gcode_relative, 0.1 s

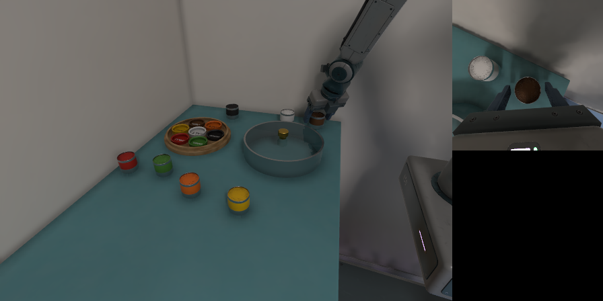R 420 -275 895, 23 -38 -90, -85 -53 0, 72. Base. Camera 402 565 1294, 34 -76 -55, -92 -38 -5

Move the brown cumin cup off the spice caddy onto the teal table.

G91 G1 X0.1 Y-0.1 Z-0.6 A0.0 B0.0 C0.0 S41.0
